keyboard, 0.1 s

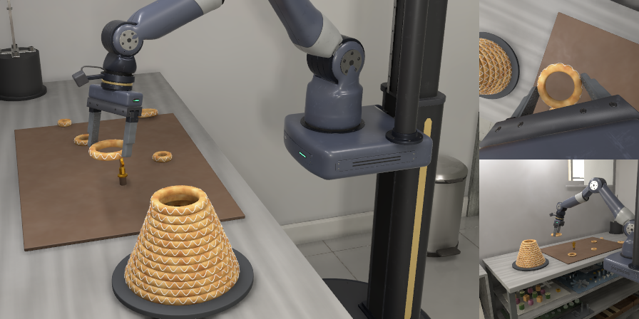R -271 558 1381, -15 97 -21, -82 0 57, 86. Base. Camera 725, 0 39 92, 100 0 0

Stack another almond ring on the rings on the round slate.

> d15 r6 s23 q1 x10
